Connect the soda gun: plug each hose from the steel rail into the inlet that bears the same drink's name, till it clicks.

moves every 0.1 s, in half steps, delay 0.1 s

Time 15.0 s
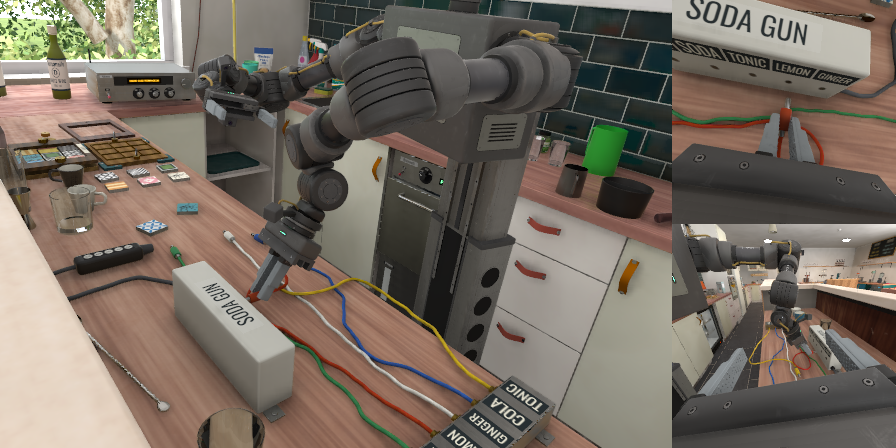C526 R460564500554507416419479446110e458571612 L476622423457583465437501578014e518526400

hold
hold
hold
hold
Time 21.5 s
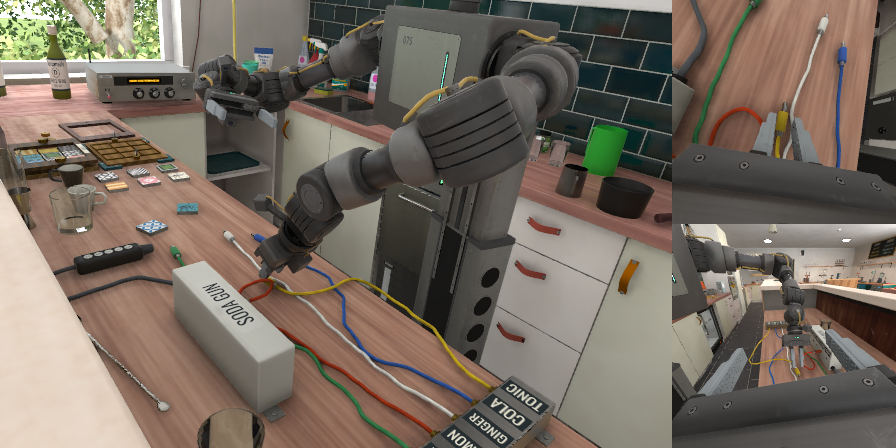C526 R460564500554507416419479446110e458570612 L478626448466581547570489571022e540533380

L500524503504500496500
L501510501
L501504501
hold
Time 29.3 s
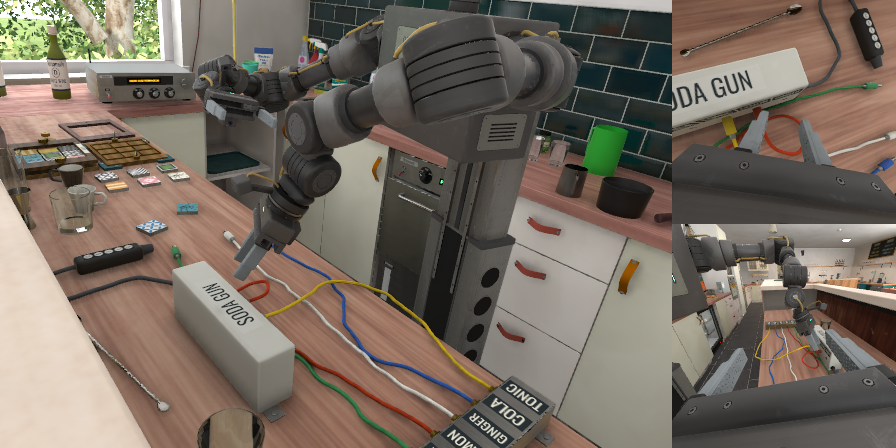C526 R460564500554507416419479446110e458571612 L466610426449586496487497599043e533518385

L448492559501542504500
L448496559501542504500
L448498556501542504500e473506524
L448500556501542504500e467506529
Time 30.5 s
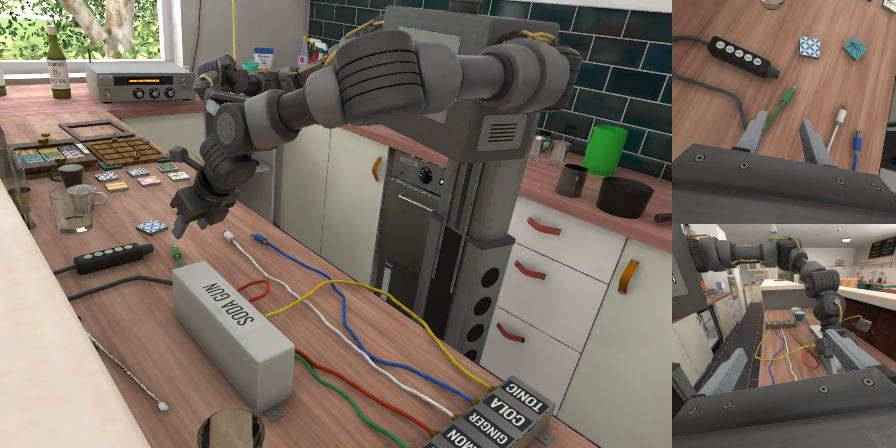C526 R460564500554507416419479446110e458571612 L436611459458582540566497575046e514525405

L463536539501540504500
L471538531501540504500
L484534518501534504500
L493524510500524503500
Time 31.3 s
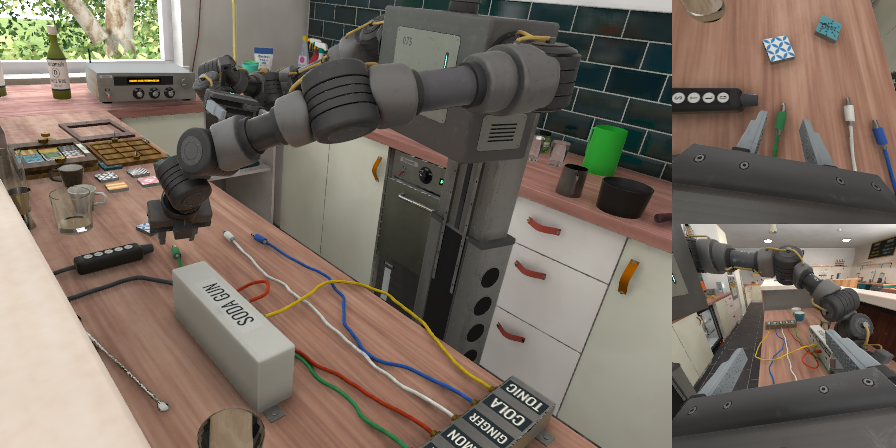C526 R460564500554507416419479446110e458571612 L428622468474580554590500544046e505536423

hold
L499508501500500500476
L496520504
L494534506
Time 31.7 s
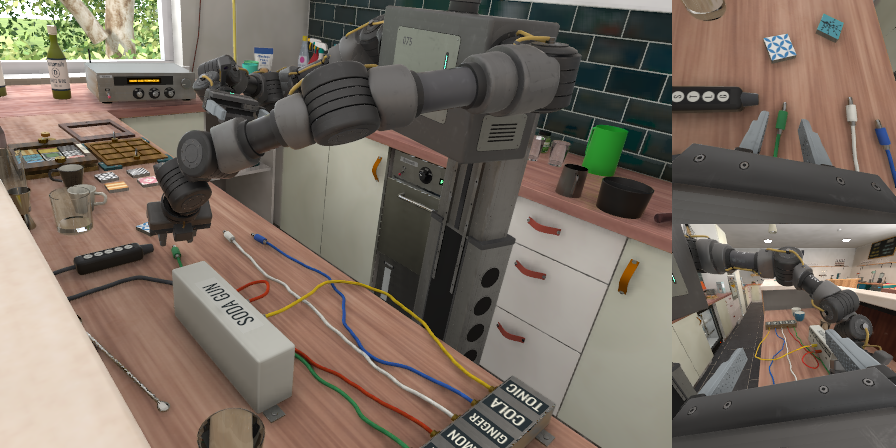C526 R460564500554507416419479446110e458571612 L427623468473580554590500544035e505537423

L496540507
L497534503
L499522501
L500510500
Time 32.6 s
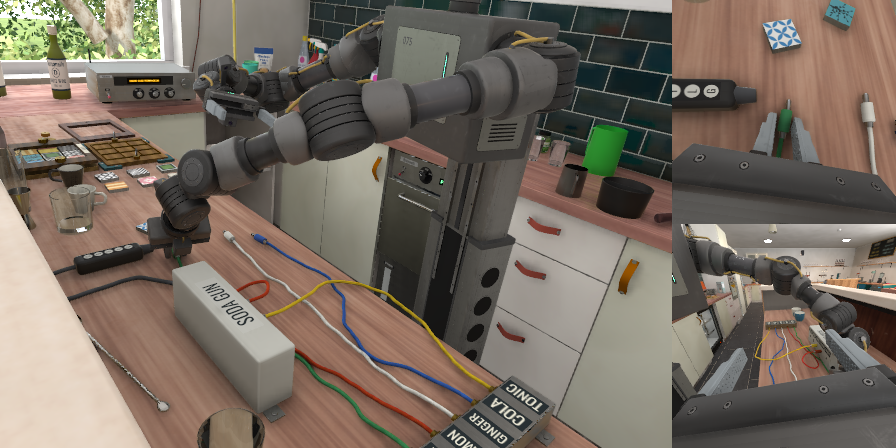C526 R460564500554507416419479446110e458571612 L426631469474580554590500544022e504544428

hold
hold
hold
L503490500500492500500
L506478503500484500500
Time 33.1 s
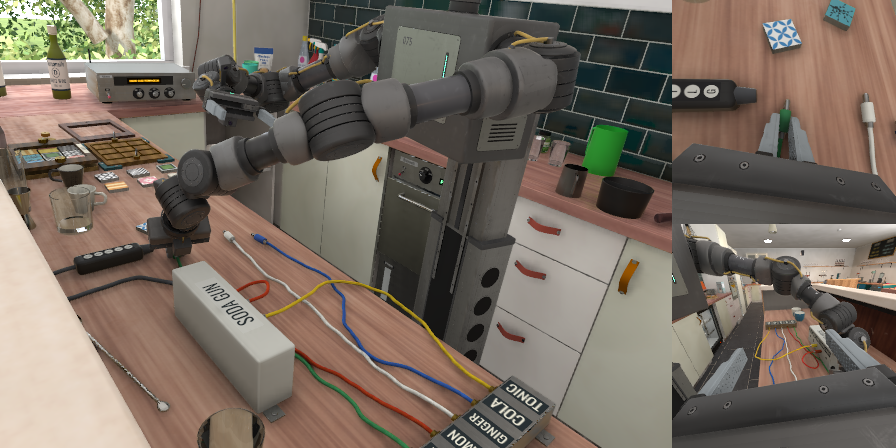C526 R460564500554507416419479446110e458571612 L426631469473580554590500544014e504544428

L514454506500472500500
L524436507500464500500
L538418502500460500500
L552410496500460500500
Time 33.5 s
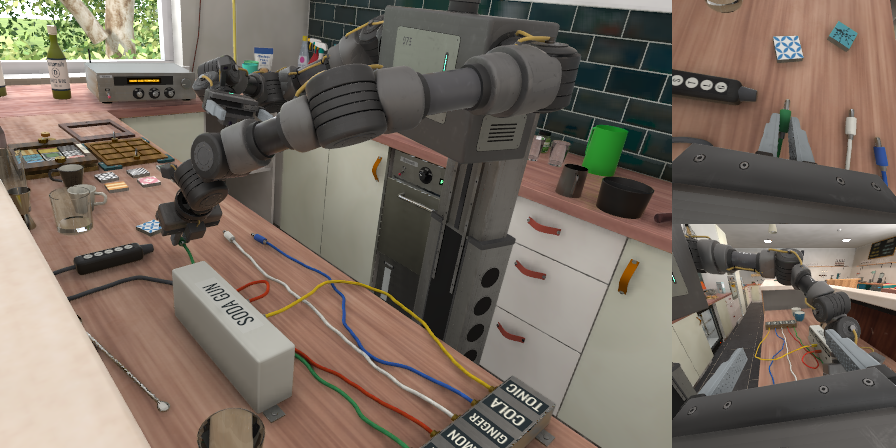C526 R460564500554507416419479446110e458571612 L430622470463580548579500562014e507537419

L562414487500462500500e540426430
L570422477500462500500
L575436463501460499500
L580446453501460499500
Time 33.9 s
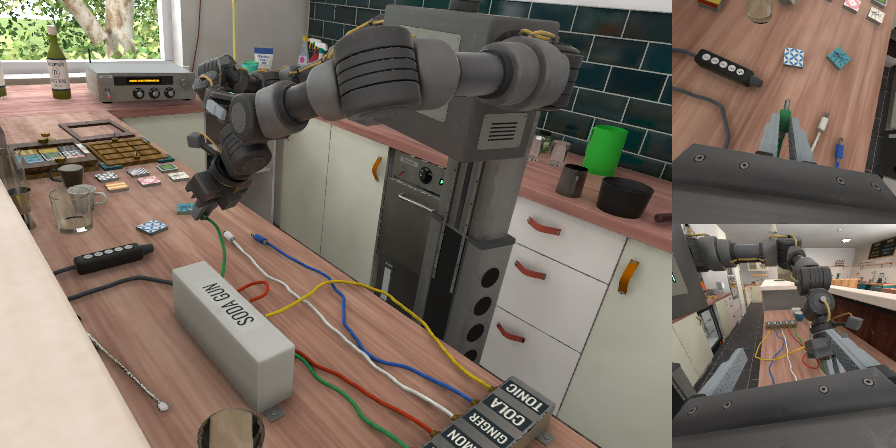C526 R460564500554507416419479446110e458570612 L442605467451579536559500581014e515523404

L581458443499460499500
L583468436499460499500
L583478430499460499500e549466458
L584488426500460497500e549470461
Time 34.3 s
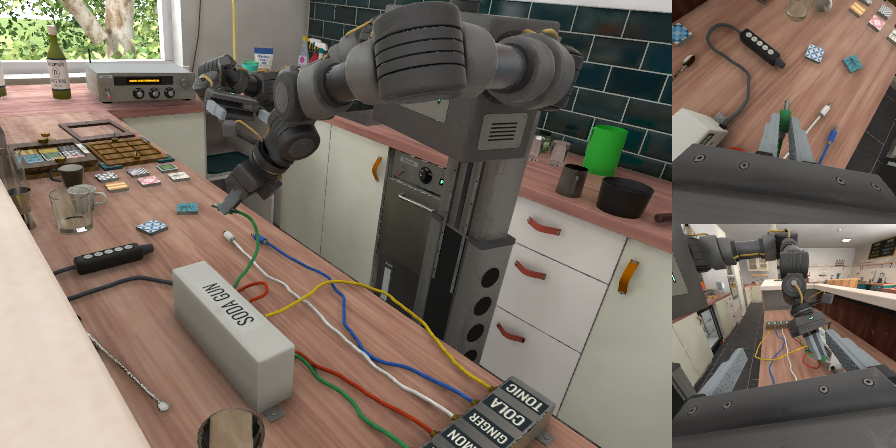C526 R460564500554507416419479446110e458570612 L458597456443579521535500594014e525515393

L582498420500460497500e549474464
L579506418499460499500
L575516416499460499500
L572520413499458499500
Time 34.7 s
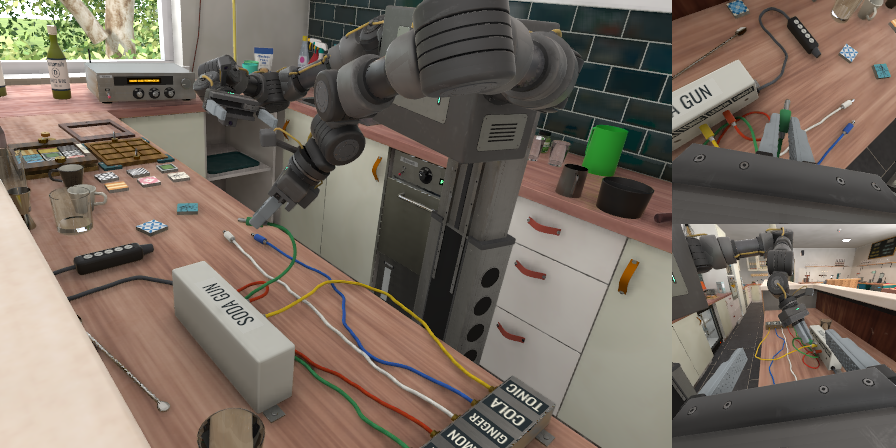C526 R460564500554507416419479446110e458571612 L474596440439579505508500600014e535510385

L568530412499458499500
L563536410500458500500e533512476
L556546412500460500500e537532472
L548554411500460500500e543552469
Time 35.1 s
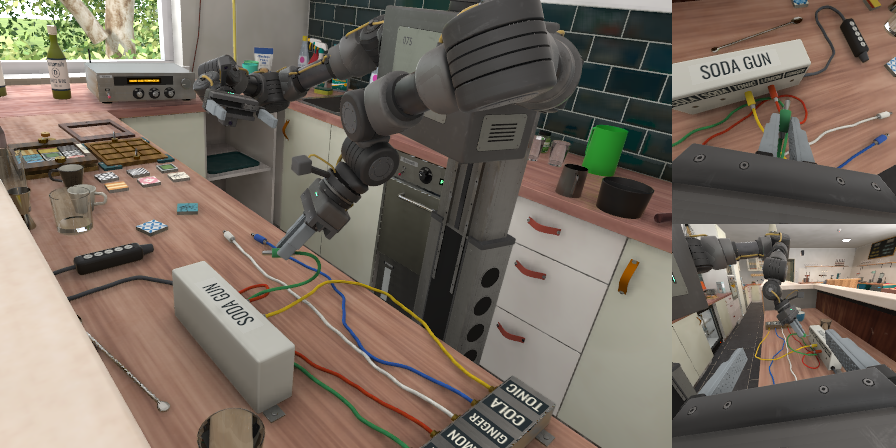C526 R460564500554507416419479446110e458571612 L487602423440579488480500598014e543512380

L536566414499460499500e530562476
L524572421499458499500e511560492
L509568438499458499500e484554507
L498556458500460500500e467550515
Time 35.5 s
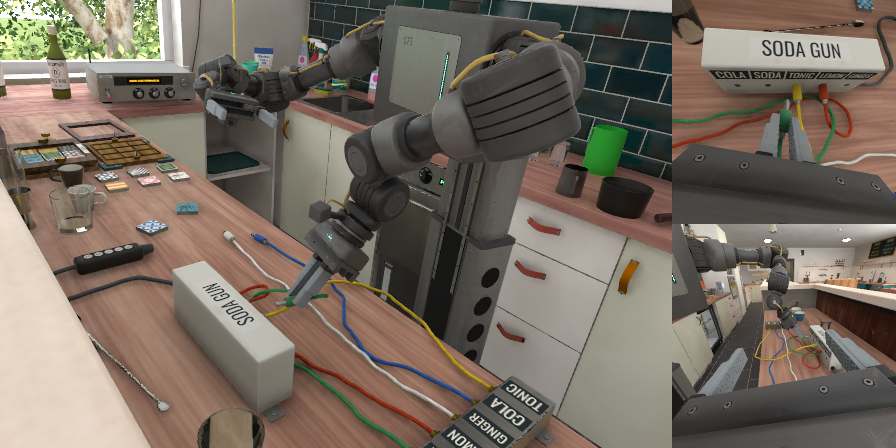C526 R460564500554507416419479446110e458571612 L493615406447580472453500589014e549523375

L495540474500468500500
L495526486500476500500
L493510490
L493504493
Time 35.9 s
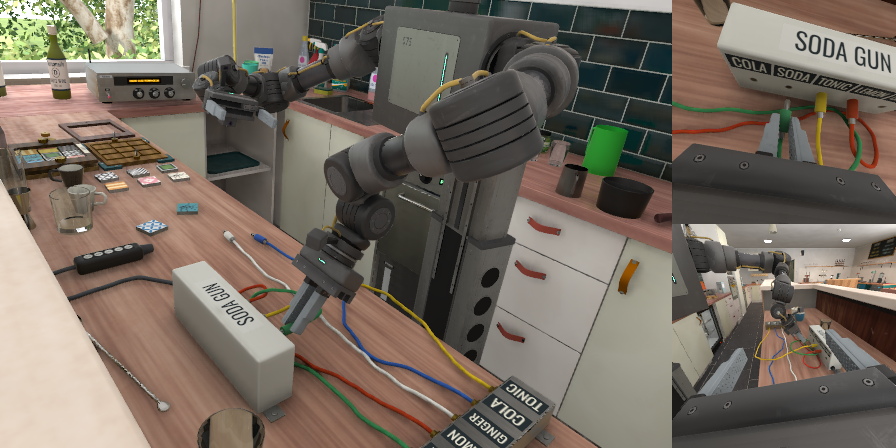C526 R460564500554507416419479446110e458571612 L492622402453580462437500577014e543530378

L494500494
L497500497500500500500
hold
hold
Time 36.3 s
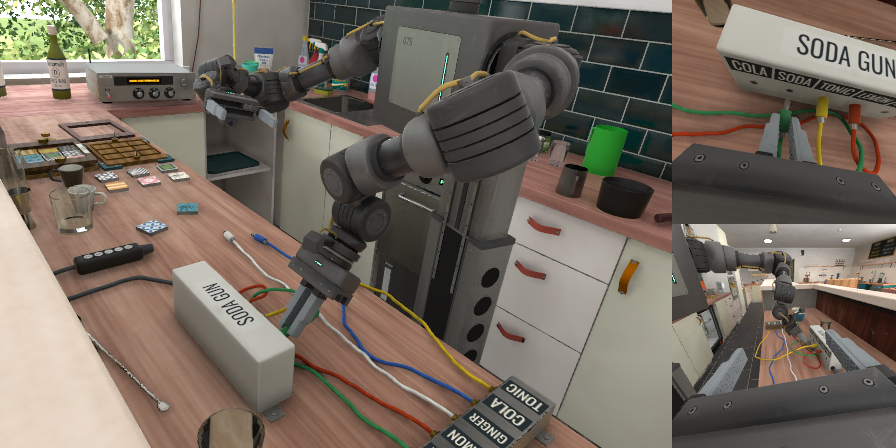C526 R460564500554507416419479446110e458571612 L491622400454580461436500577014e543530379

L494500494
L487500487
L485500484
L483500486
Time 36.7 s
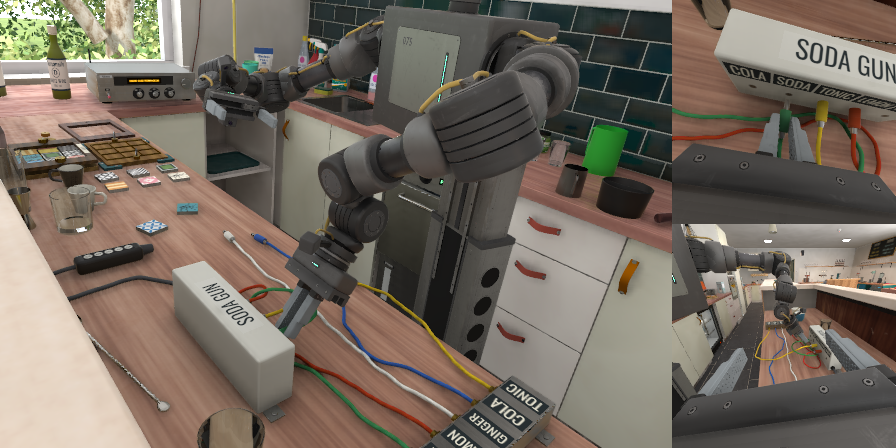C526 R460564500554507416419479446110e458571612 L490623399454580461436500577014e543530378

L482500487499500501500
L479500484
L478500480497500503500
L472500474496500504500
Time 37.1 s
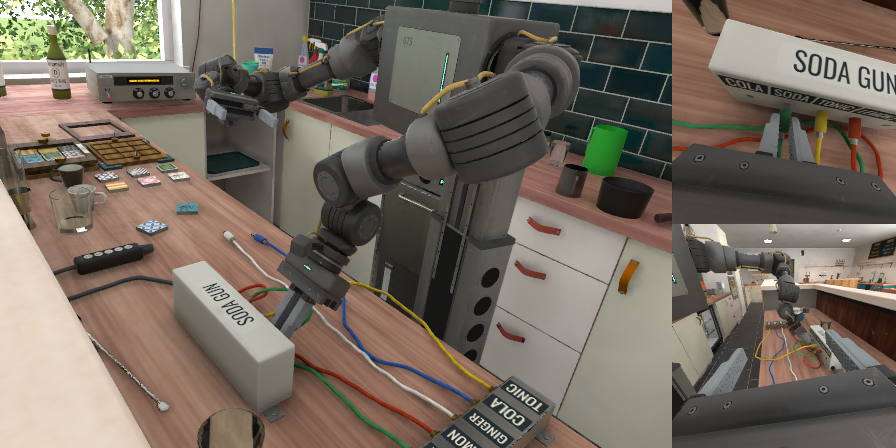C526 R460564500554507416419479446110e458571612 L487623397454580461436500577014e544531378

L473500476
L468500473496498507500
L468500473494498508500
hold
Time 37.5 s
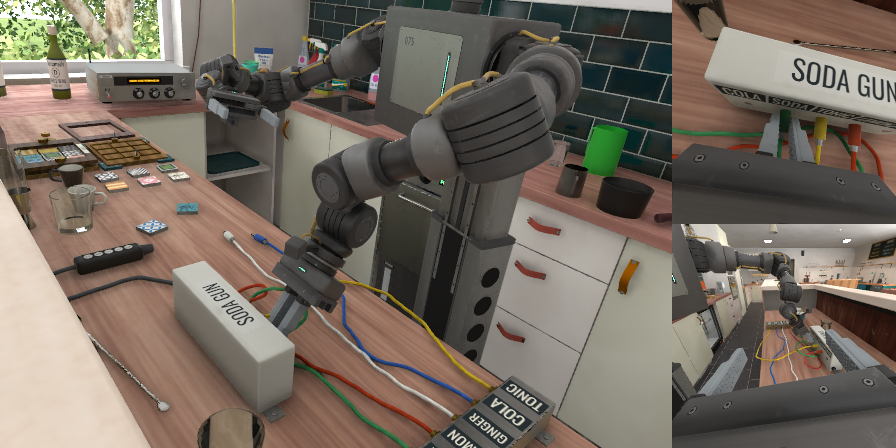C526 R461564500554507416419479446110e458571612 L485623395453580461436500577014e545531377

L480500480494498506500
L489498489497498503500
L497498494499498501500
L503498500
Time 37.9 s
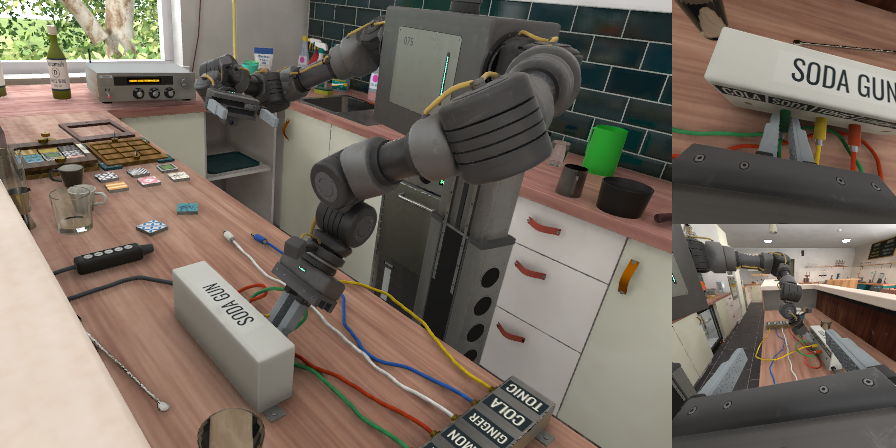C526 R461564500554507416419479446110e458571612 L485623395454580461436500577014e545531377

L503500503499500501500
Le493494501
hold
hold
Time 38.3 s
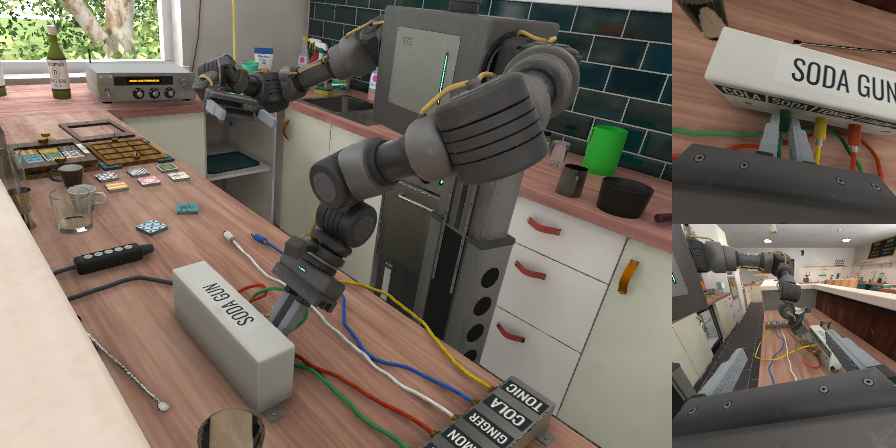C526 R460564500554507416419479446110e458571612 L485623396454580461436500577014e544531378

hold
L503498503500500500515
hold
hold
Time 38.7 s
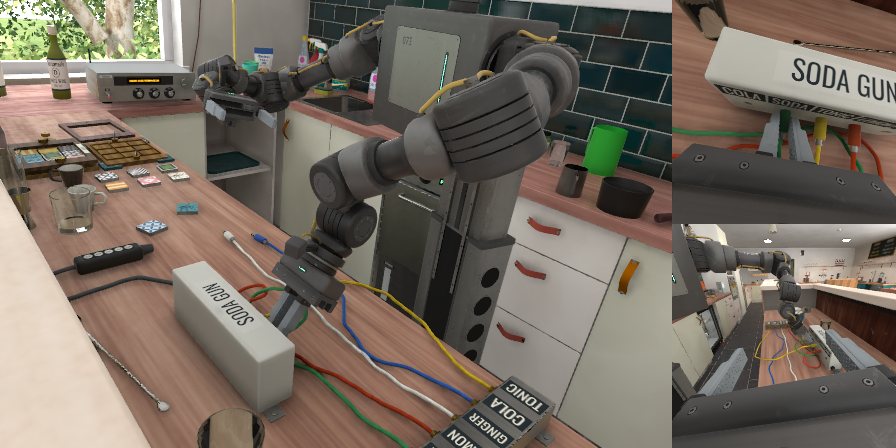C526 R460564500554507416419479446110e458571612 L485623396454580461436500577019e544530378

hold
L501496501500504500500
L503492506501510499500
L505480520501520499500
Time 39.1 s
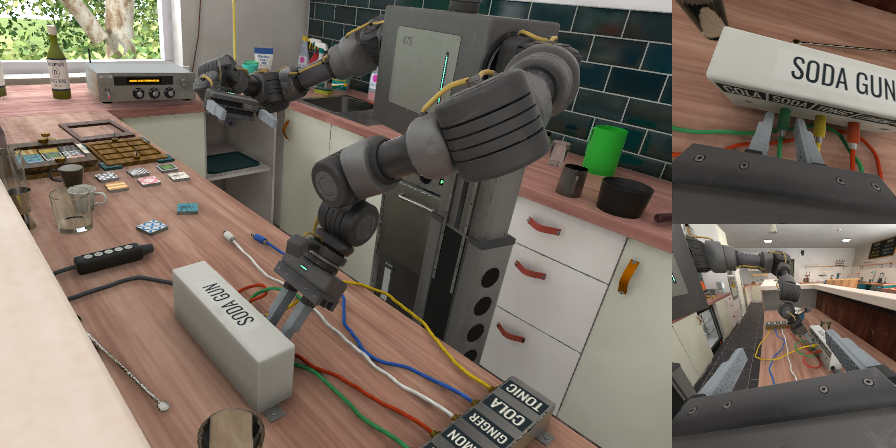C526 R460564500554507416419479446110e458571612 L486622396453580462437500578029e545530378

L504468538500530500500
L498462558500538500503
L488462576500542500500
L478464589500542500507
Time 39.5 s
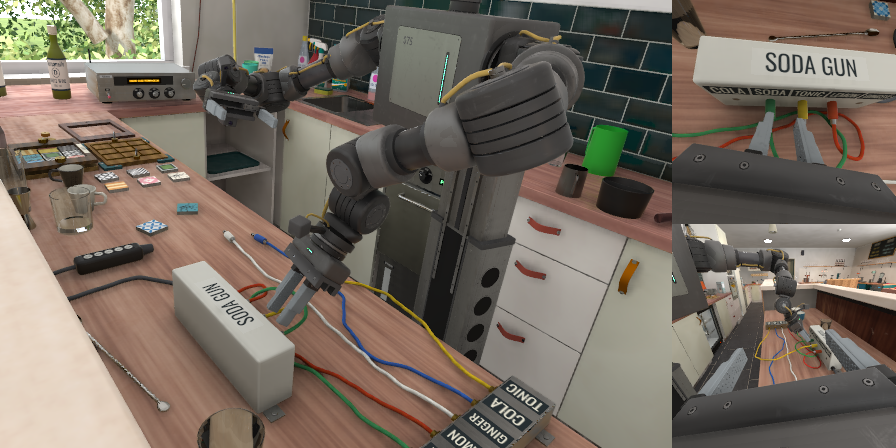C526 R460564500554507416419479446110e458571612 L486616404447580473455501589029e549527375

L472472594500540500500e466486517
L468478596500540500503e462488524
L465482596500540500500
L465486596501540499504
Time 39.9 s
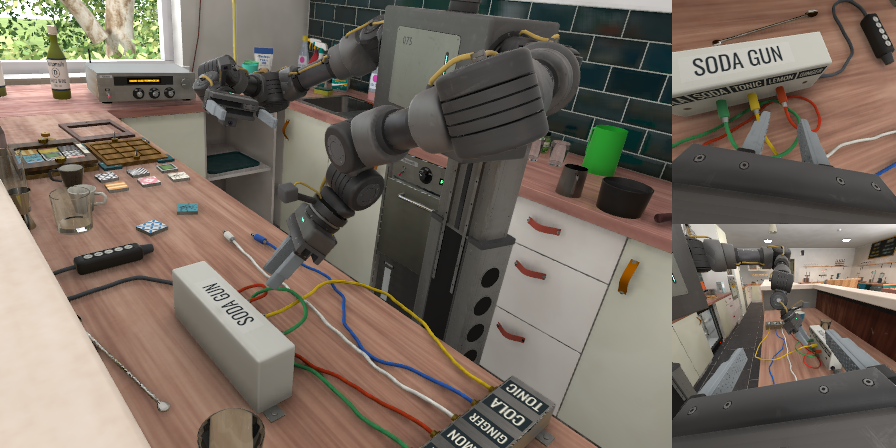C526 R460564500554507416419479446110e458571612 L480611423441580488481501598039e544524378

L464490594501540499500
L462492593501540499503
L462496593500540500500e457504533
L462498593500540500500e454504533
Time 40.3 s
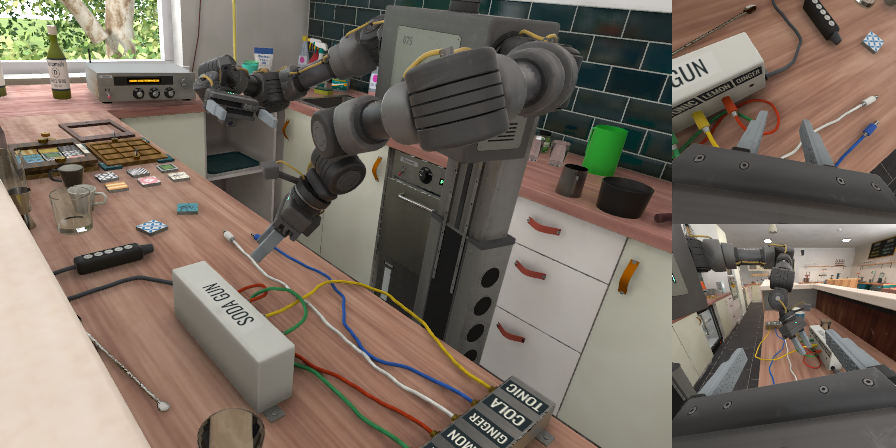C526 R460564500554507416419479446110e458571612 L473609441441581504508501600046e535525383

L461500594500540500500e453506538
L459502593501540499500e456512538
L461504591501540499500e457512545
L459506590500540500500e454512545
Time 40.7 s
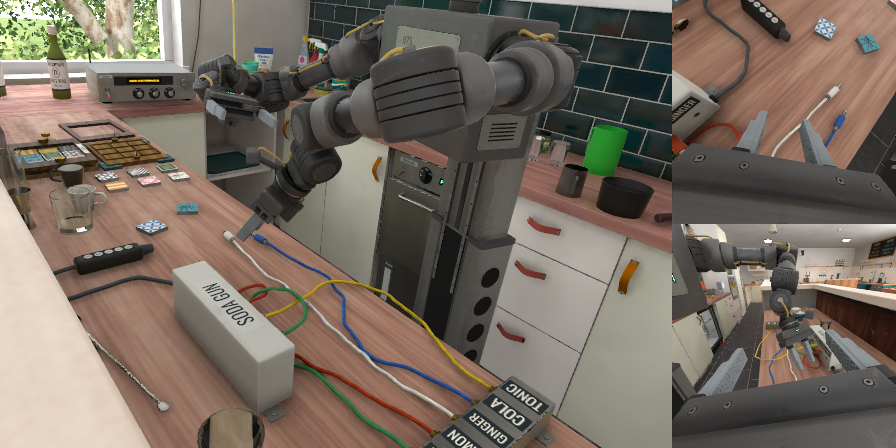C526 R460564500554507416419479446110e458570612 L465609460445581520535501594046e526526391

L462510590500540500500e456516549
L461516589500540500500e455518555
L462522587500540500500e457520556
L464530580500540500500e461522555
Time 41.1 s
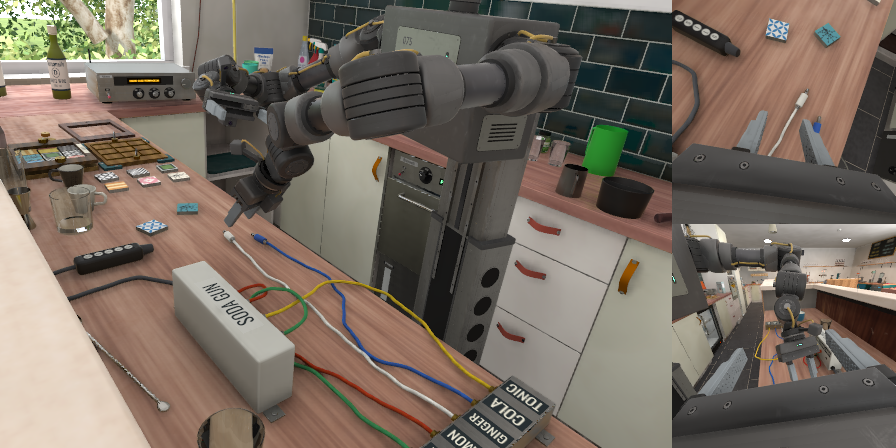C526 R460564500554507416419479446110e458571612 L457612478453581534559501580046e517529401

L471538570501540499500e465530556
L480540551501536499500e475528544
L488532528501528501500e486522528
L498526510501518501500
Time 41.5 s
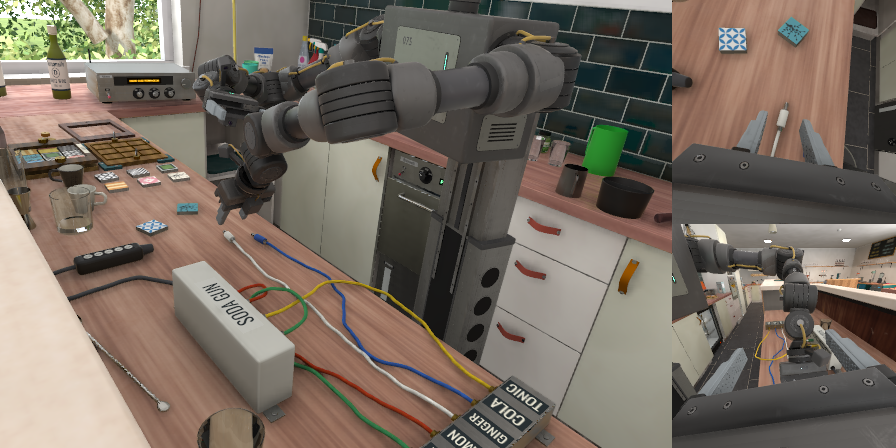C526 R460564500554507416419479446110e458571612 L451619490464581545578500562046e510534412

L501516501
L503512500500502500500
hold
hold
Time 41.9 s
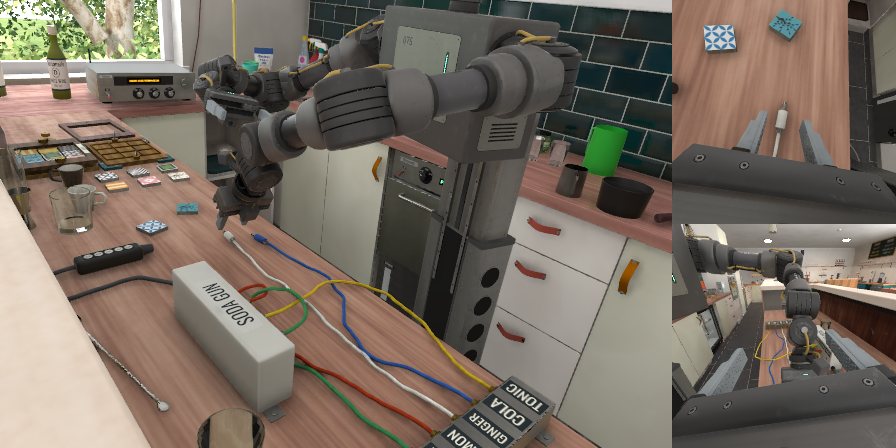C526 R460564500554507416419479446110e458571612 L451622491466581548582500558046e509536414

hold
hold
L499508501500500500476
L494520506
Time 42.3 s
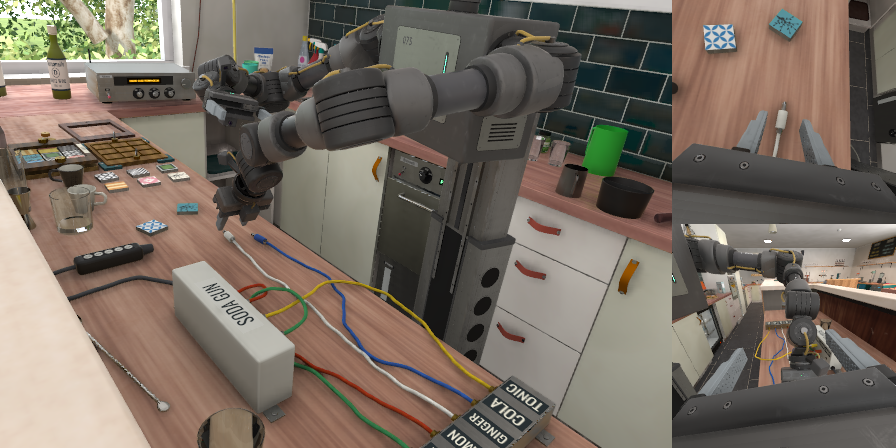C526 R460564500554507416419479446110e458571612 L451622491466581548581500558046e509537414

L493534507
L494540506
L497534503
L499522501
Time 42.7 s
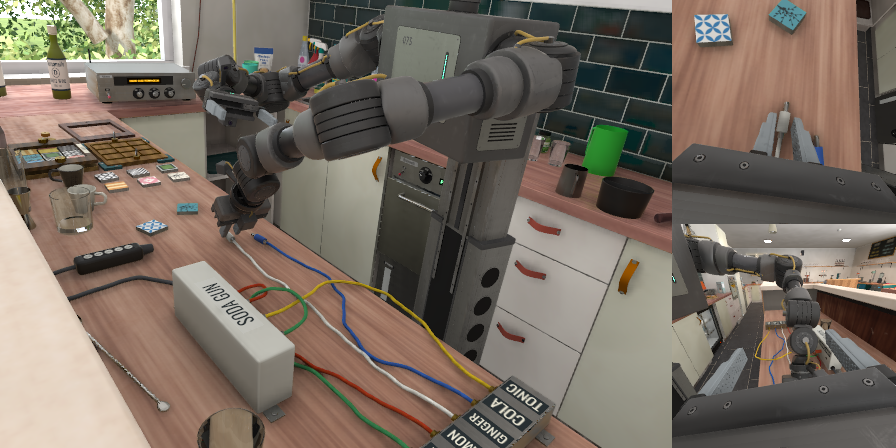C526 R460564500554507416419479446110e458571612 L450629492466581548582500558022e508541417

L500510500
hold
hold
L500500500500500500478
hold
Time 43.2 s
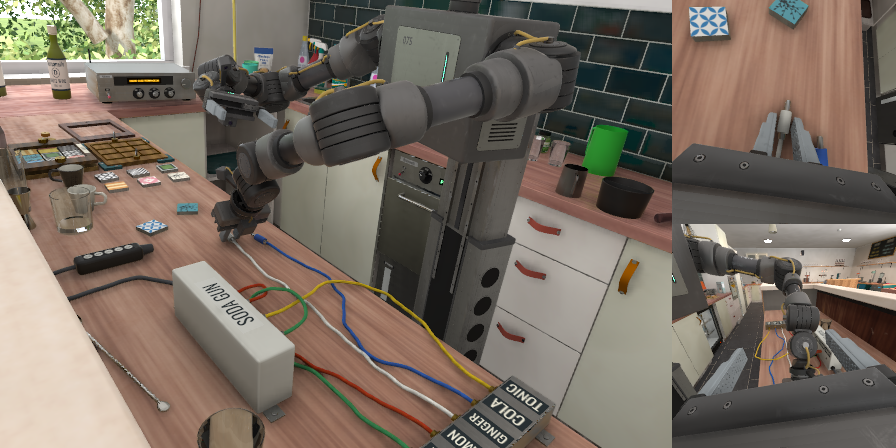C526 R460564500554507416419479446110e458571612 L450631492466581548582500558022e508543417

hold
hold
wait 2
L499490499500492500500
L499478499500484500500
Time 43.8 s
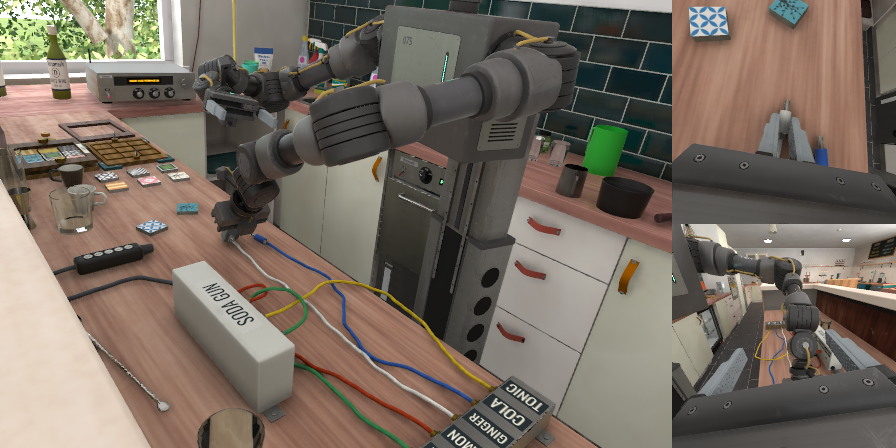C526 R460564500554507416419479446110e458571612 L450631492466581547581500558014e508543417

L499458496500474500500
L500444492500466500500
L503426486500460500500
L506416480500458500500
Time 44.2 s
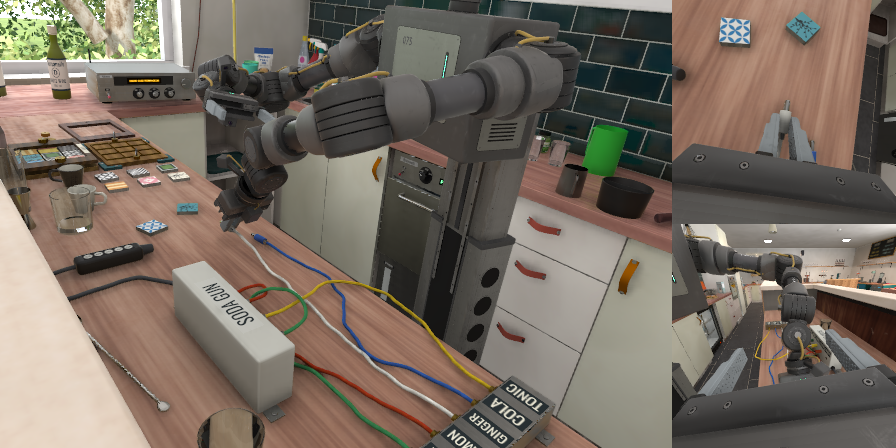C526 R460564500554507416419479446110e458571612 L450623491457581540569500573014e509540415

L512414475500460500500
L517420466500462500500e503436486
L525426454500460500500e509432486
L529436444499460499500
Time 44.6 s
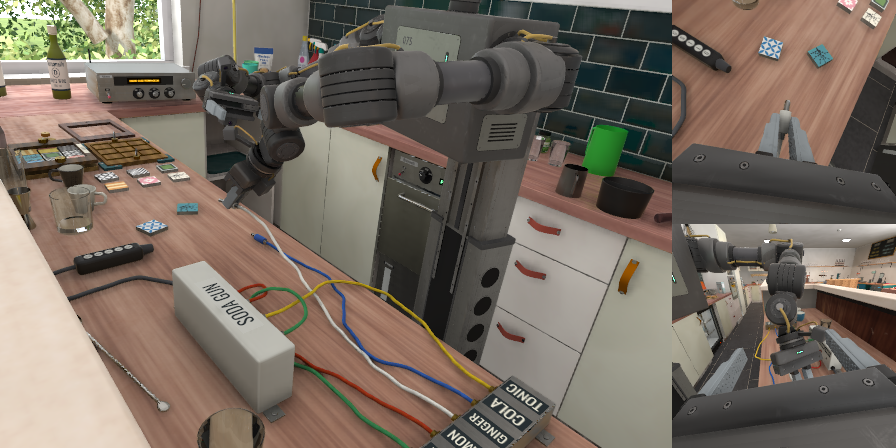C526 R460564500554507416419479446110e458571612 L452606485448581527546500589014e510529412

L536450434499460499500
L539462426499460499500
L541480418500458500500
L539494414500458500500
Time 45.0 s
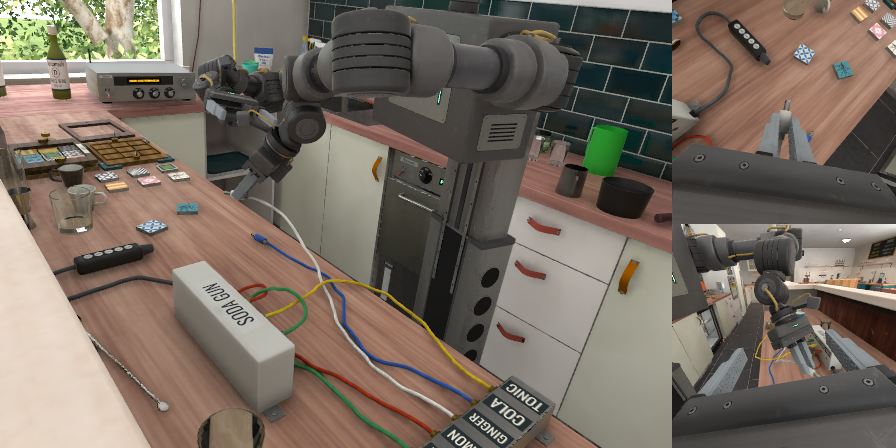C526 R460564500554507416419479446110e458571612 L459596472442581512521500598014e512518408

L539512411499458499500
L535522413500460497500e511490486
L531536417499460499500e509504489
L525544420499460499500e503520492
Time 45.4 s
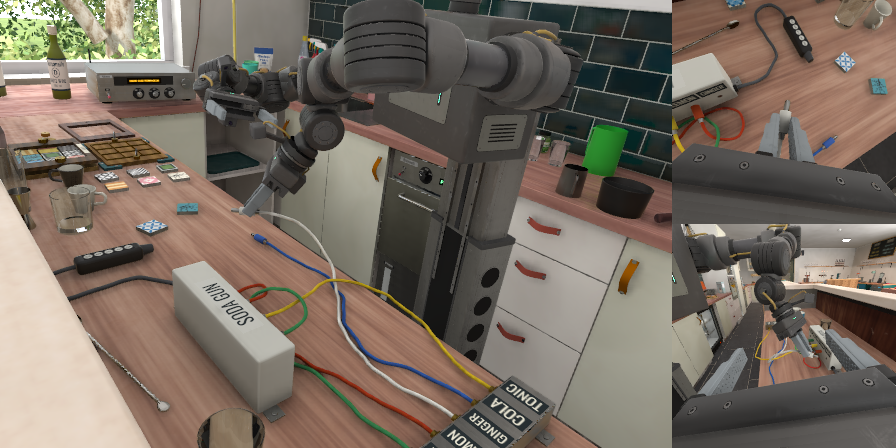C526 R460564500554507416419479446110e458571612 L466599455441581496493500600014e516515404

L518554424500460500500e501530493
L511560428500460500500e497538497
L504566435500460500500e494542506
L495566443499460499500e487546515
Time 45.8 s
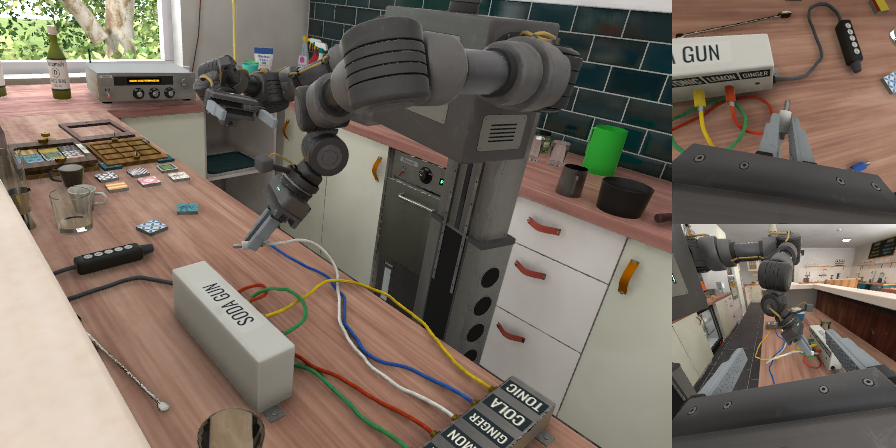C526 R460564500554507416419479446110e458571612 L470609440445581480466500594014e517520402

L491560456499460499500
L489550469500460500500
L492532483500468500500
L494522489500476500500e478506532
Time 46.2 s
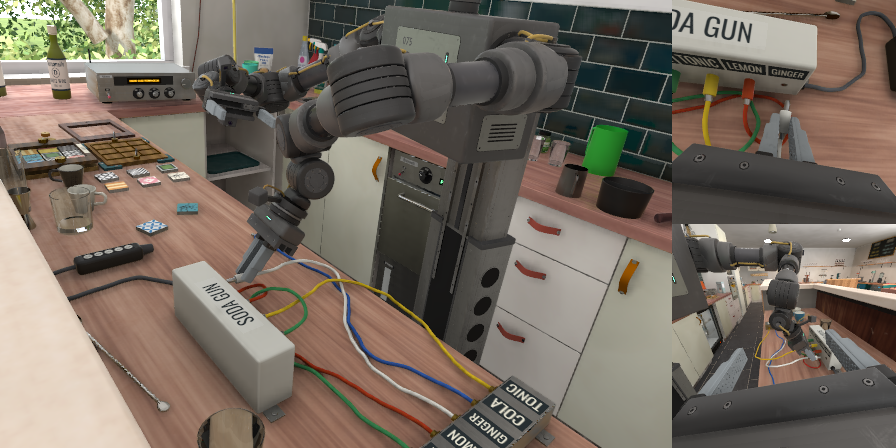C526 R460564500554507416419479446110e458571612 L468621432452581466442500582014e514529406

L494508491499486501500e481488527
L493502493e489484514
L494498494
hold
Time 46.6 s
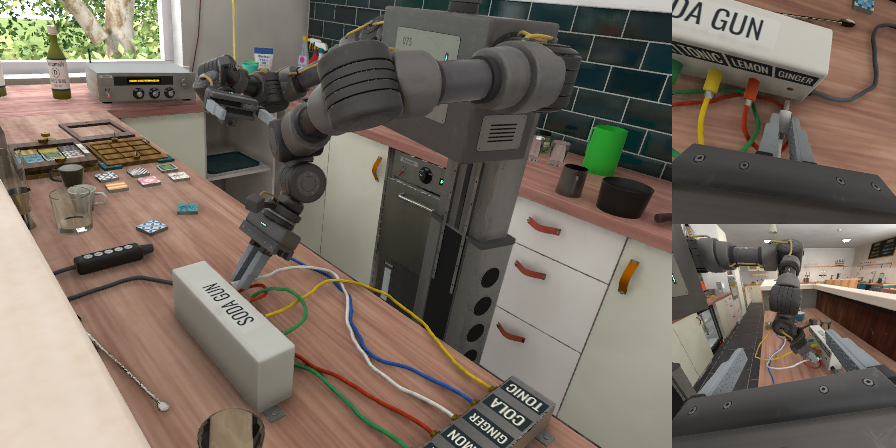C526 R460564500554507416419479446110e458571612 L466622431455581462435500576014e510528411

hold
hold
hold
L492500494
L485500487
